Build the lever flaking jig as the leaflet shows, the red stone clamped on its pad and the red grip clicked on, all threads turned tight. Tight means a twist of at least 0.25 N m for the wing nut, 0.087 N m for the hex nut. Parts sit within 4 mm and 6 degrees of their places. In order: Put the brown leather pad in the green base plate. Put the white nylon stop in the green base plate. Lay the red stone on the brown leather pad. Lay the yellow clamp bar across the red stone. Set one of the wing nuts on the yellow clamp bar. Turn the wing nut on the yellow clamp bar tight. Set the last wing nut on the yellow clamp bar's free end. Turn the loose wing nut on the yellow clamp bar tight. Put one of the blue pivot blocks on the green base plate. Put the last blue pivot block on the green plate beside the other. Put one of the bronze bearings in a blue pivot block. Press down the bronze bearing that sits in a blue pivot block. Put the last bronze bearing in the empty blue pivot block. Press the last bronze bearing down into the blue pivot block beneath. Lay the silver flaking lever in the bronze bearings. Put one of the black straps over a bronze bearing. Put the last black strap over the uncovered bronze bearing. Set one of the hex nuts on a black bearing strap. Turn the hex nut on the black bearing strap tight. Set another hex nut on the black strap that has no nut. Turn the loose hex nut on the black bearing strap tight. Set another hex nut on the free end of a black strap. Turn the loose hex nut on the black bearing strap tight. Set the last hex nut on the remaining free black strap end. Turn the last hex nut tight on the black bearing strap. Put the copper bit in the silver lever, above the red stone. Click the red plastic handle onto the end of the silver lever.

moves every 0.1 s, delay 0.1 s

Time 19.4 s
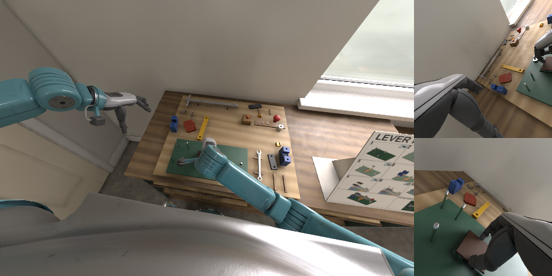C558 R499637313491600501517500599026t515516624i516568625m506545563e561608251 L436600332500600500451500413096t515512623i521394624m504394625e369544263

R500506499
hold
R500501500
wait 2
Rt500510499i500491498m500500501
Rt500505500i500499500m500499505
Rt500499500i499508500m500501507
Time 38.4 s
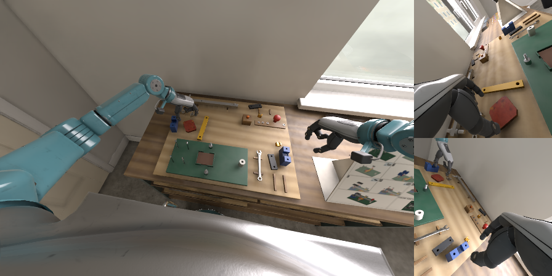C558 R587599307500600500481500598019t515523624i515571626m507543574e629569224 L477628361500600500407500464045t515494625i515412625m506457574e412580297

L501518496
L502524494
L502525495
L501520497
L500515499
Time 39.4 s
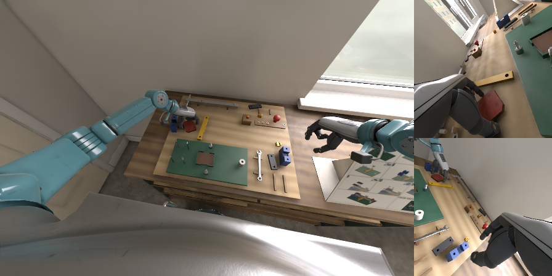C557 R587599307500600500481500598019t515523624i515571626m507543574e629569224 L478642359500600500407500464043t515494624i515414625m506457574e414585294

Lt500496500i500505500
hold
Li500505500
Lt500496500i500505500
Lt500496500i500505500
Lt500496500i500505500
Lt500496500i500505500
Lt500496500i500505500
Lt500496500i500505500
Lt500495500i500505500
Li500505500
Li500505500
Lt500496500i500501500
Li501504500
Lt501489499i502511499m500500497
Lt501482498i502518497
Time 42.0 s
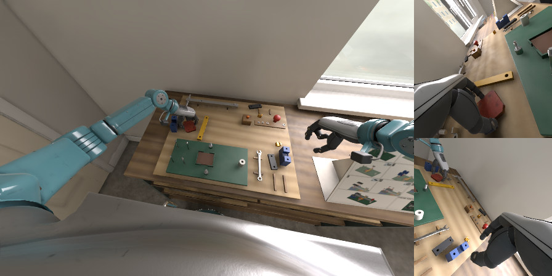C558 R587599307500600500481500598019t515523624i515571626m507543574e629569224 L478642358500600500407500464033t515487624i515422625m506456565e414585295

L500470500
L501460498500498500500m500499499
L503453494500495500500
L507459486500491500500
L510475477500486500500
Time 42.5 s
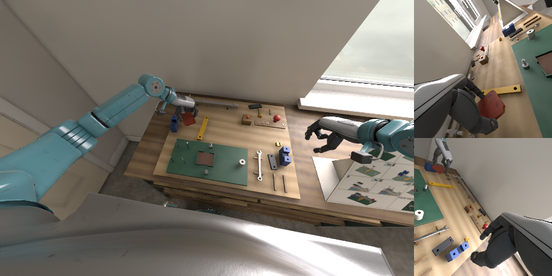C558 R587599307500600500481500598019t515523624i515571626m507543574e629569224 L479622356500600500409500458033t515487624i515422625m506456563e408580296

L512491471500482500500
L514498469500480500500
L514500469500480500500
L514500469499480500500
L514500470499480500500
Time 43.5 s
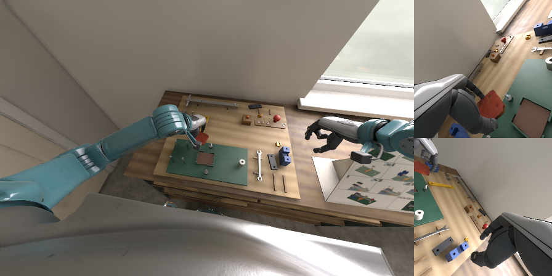C558 R587599307500600500481500598019t515523624i515571626m507543574e629569224 L494620324500600500458500409033t515487624i515422625m506455563e416595285

L513503471500481500500
L511510474500483500500
L509520480500487500500
L505529489500493501500
L502529496
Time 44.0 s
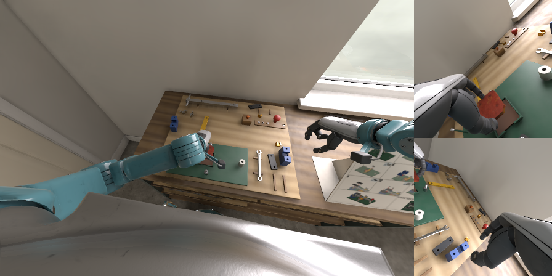C558 R587599307500600500481500598019t515523624i515571626m507543574e629569224 L499626312500600500483500401033t515487624i515422625m506455563e426602279

L500523499e494502494
L499515500e495500498
hold
L500501500
hold
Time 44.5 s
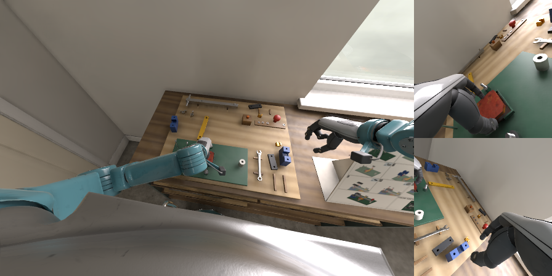C558 R587599307500600500481500598019t515523624i515571626m507543574e629569224 L499634312499600500484500401033t515487624i515422625m506455563e424604275

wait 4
L500501500
L500503501
L500505501
L500506501
L500506500
L500506500
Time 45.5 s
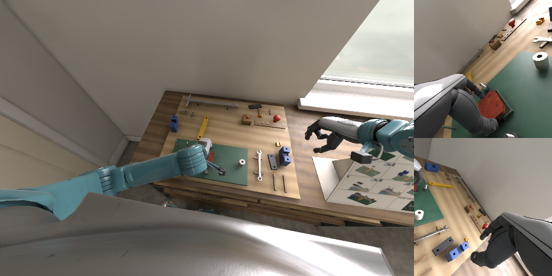C558 R587599307500600500481500598019t515523624i515571626m507543574e629569224 L499636312499600500484500401033t515487624i515422625m506455563e424604274

L500506500
L500505500
hold
hold
Lt502484498i502517497
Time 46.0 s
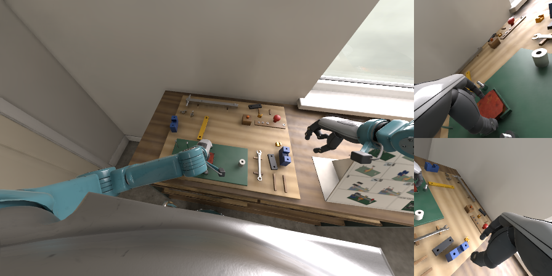C558 R587599307500600500481500598019t515523624i515571626m507543574e629569224 L499639312499600500484500401036t515489624i515420625m506455563e424604274

Lt501493499i501507499
Lt500501500i500499500
hold
Lt500501500i500498500
Lt500502500i500498500
Lt500504500i500495500m500500501
Lt500504500m500501505
Lt500501500m500500506
Lm500500506
Lm500500506
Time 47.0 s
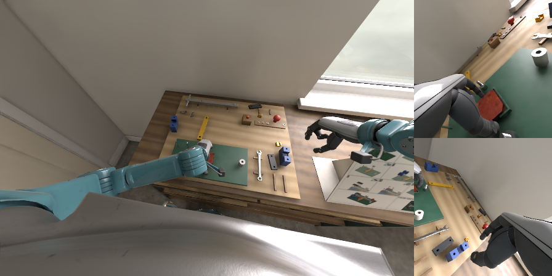C558 R587599307500600500481500598019t515523624i515571626m507543574e629569224 L499639312499600500484500401042t515492624i515415625m506456568e424604274

Lm500501505
hold
Lm500500502
hold
L500496500
L500490500
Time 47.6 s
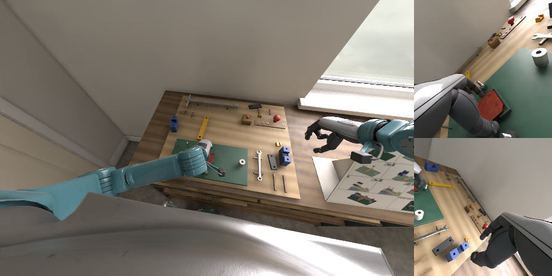C558 R587599307500600500481500598019t515523624i515571626m507543574e629569224 L499639312499600500484500401041t515492624i515415625m506457574e424604274

L500481500
L500474500
L500475500
L500481500e504496509
L500490500
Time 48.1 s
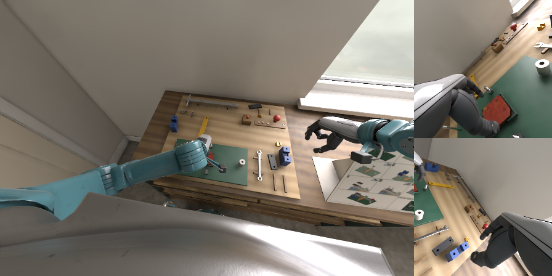C558 R587599307500600500481500598019t515523624i515571626m507543574e629569224 L499628312500600500484500401041t515492624i515415625m506457574e426603277

L500496500
hold
hold
hold
Lt500501500i501498500m500500502
Lt500507501i503491501m499497518
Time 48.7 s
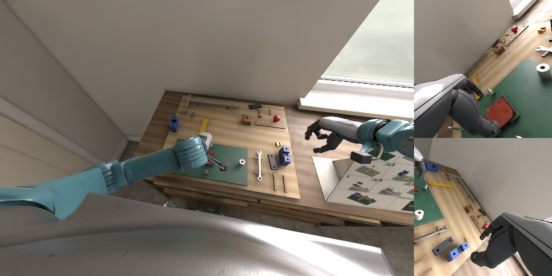C558 R587599307500600500481500598019t515523624i515571626m507543574e629569224 L499626312499600500484500401041t515492624i515415625m506457574e426603278

Lt500514500i506485500m499482538
Lt500517499i506484499m500449546
Lt500514498i506488498m501446532
Lt500508499m501460511
Lm501479500
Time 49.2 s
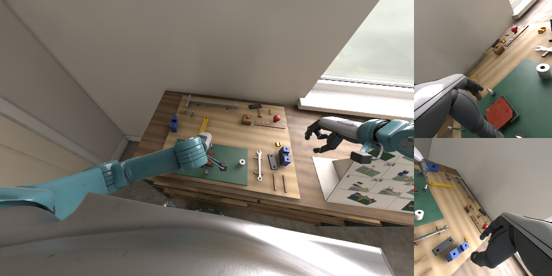C558 R587599307500600500481500598019t515523624i515571626m507543574e629569224 L499626312499600500484500401096t515512623i523394624m506403626e426603278

hold
Lt500498501i500502501m500502500
L500495501t500493501i500507501m500511500
L500489502500501500500t500488501i500511501m500512500
L500485506500506499500t500487501i500512500m500512500
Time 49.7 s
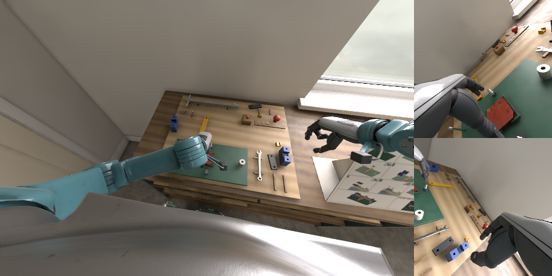C558 R587599307500600500481500598019t515523624i515571626m507543574e629569224 L499624313499600500483500401089t515507624i524402626m506405625e427602279

L499485511500512499500t500490501i500511500m500512500
L499489516500516500500t500495499i500512500m500512500
L499494517499517500500t500497498i500512500m500512500
L499497518500518500500t500493499i500512500m500512500
L499499518500519500500t500490500i500511500m500505500
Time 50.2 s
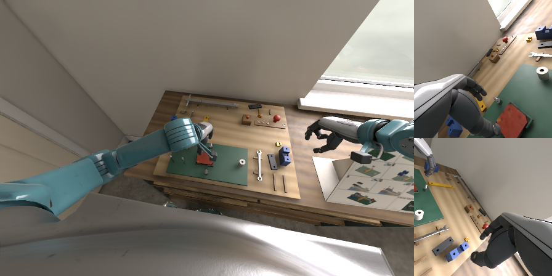C558 R587599307500600500481500598019t515523624i515571626m507543574e629569224 L498619320500600500457500410057t515494624i524421625m506423625e420597285

L499500518500519500500t500488500i500505500m500505500
L499500518500518499500t500489500i500504500
L499500518500518499500t500500499m500502500
L499500518500518500500t500496499i500506499m500504499
L499500518500518500500t500497500i500501500m500501500
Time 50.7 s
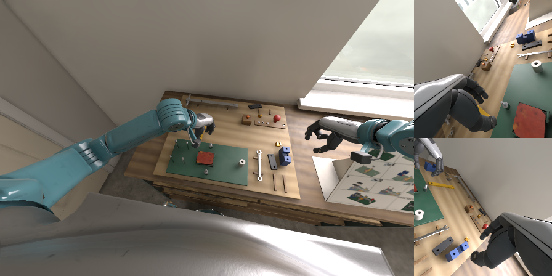C558 R587599307500600500481500598019t515523624i515571626m507543574e629569224 L498619330500600500429500429040t515483624i524429625m506428625e414590290

L499500518500518499500
L499500518500519499500i500499500m501500500
L499500518500519500500t500498500i500499500m500499500
L499500518500518500500
L499500518500518500500
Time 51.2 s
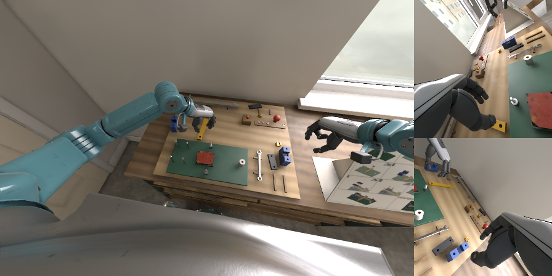C558 R587599307500600500481500598019t515523624i515571626m507543574e629569224 L497619339500600500410500457035t515479624i524429625m506429625e413583296

L499500518500519500500
L499500518500519500500
L499500518500518500500
L499501518501518500500
L499501518501519499500
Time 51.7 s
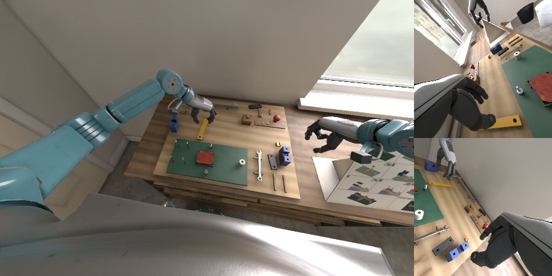C558 R587599307500600500481500598019t515523624i515571626m507543574e629569224 L497619349500600500401500489035t515478624i524428625m506428625e420578302

L499501518500519500500
L499504517500518500500
L499508517501518500500
L499516513501515500500
L500523509500510500500
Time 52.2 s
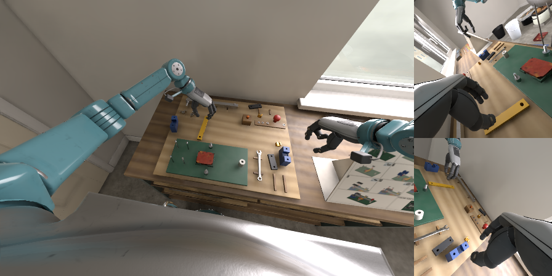C558 R587599307500600500481500598019t515523624i515571626m507543574e629569224 L496622357501600500402501519035t515478624i524428625m506428625e430574308

L500524505500505501500
L500518502
L499511500
hold
hold
